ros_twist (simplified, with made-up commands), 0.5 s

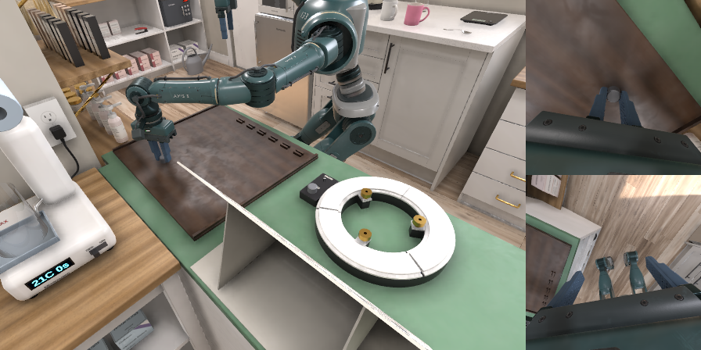R 416 -28 233, 0 0 -100, 0 -100 0, 110. L 535 517 28, 0 0 -100, 98 -20 0, 23. Base. Camera 130 1200 559, 11 -75 -65, -99 -11 -5

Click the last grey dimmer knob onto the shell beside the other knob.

right_twist: {linear: {x: 0.000, y: 0.000, z: 0.000}, angular: {x: 0.00, y: 0.00, z: 0.00}}
right_gripper: {position: 0.110}
left_twist: {linear: {x: -0.124, y: 0.022, z: 0.091}, angular: {x: 0.00, y: 0.00, z: 0.19}}
left_gripper: {position: 0.000}
cmd_vel: {linear: {x: 0.000, y: 0.000}, angular: {z: 0.000}}
